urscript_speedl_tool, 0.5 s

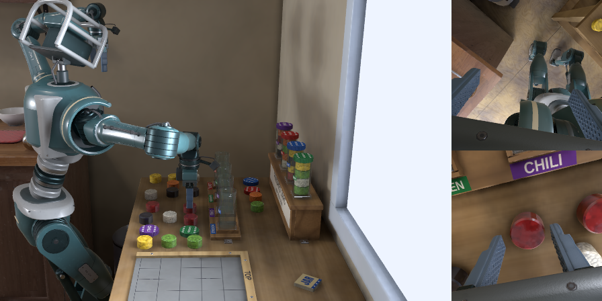R -106 720 1677, 0 100 1, 5 1 -100, 57. L -487 347 2110, 0 100 0, 52 0 -85, 110. Base. Camera 761, 1 31 95, 100 -2 0

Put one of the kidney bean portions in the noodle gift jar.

speedl(in_tool([0.000, 0.001, 0.014, 0.00, 0.00, 0.00]), a=5) # right
rq_move(124) # right
speedl(in_tool([0.000, 0.000, 0.000, 0.00, 0.00, 0.00]), a=5) # left
rq_move(0) # left
set_base([0.000, 0.000, 0.000])
